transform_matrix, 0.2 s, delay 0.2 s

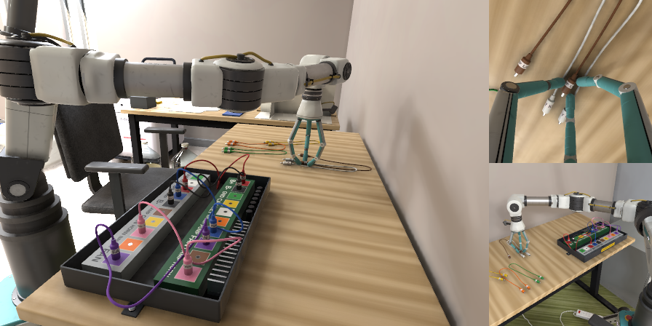R 782 -192 14, 0 1 -100, -67 -74 -1, 22, tips 0 -17 200, 16 9 200, -15 9 200. Base. Camera 187 -887 346, 44 82 -36, 89 -46 2
matrix: 0.739 -0.674 0.000 0.782 -0.674 -0.739 0.008 -0.192 -0.005 -0.006 -1.000 0.014; gripper: 0.022; thumb: 0.000 -0.017 0.200; index: 0.016 0.009 0.200; middle: -0.015 0.009 0.200
base: 0.000 0.000 0.000

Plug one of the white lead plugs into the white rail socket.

matrix: 0.739 -0.674 0.000 0.782 -0.674 -0.739 0.008 -0.192 -0.005 -0.006 -1.000 0.022; gripper: 0.021; index: 0.014 0.008 0.200; middle: -0.014 0.008 0.200
